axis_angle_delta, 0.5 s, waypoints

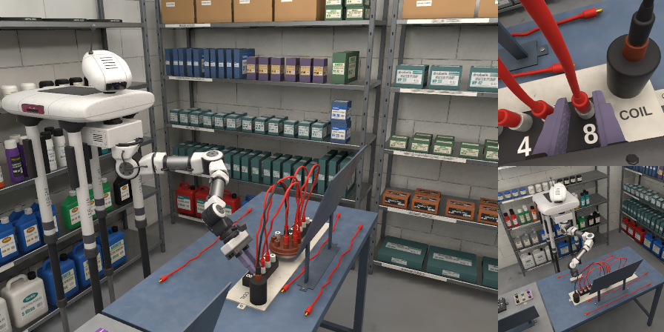R 919 -160 81, 71 -1 -70, -1 -100 -1, 26. Base. Camera 1472 -1234 835, -45 84 -31, 88 47 -1

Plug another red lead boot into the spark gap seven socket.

position: -2.5 0.1 2.2; rotation: 0.85 0.49 0.17 0.1; gripper: 3.2
base: 0.0 0.0 0.0
